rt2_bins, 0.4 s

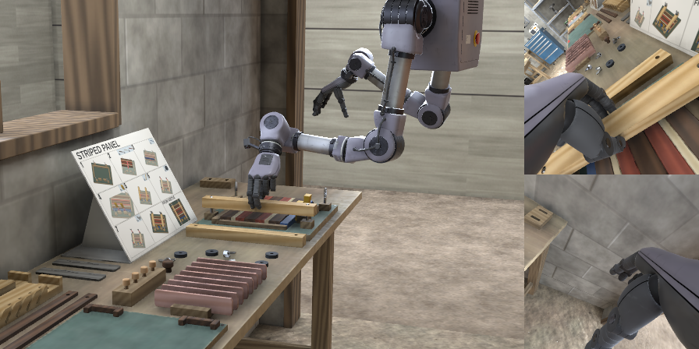R 480 -340 237, 0 0 -100, 100 0 0, 96, tips 15 -12 123, 26 105 124, 5 106 125, -16 106 122, -40 102 103. L 377 406 77, 0 0 -100, 17 -98 0, 30, tips 15 -25 124, 23 -70 125, 5 -70 125, -12 -42 56, -28 -40 51. Base. Camera -630 2303 597, 46 -87 -20, -88 -47 1

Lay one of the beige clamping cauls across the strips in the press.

0 128 128 128 128 128 128 0 128 128 128 128 128 128 128 128 128 128 128 128 128 128 128 128 128 117 128 128 128 214 128 128 128 128 128 128 128 128 128 128 128 128 128 128 128 128 128 128
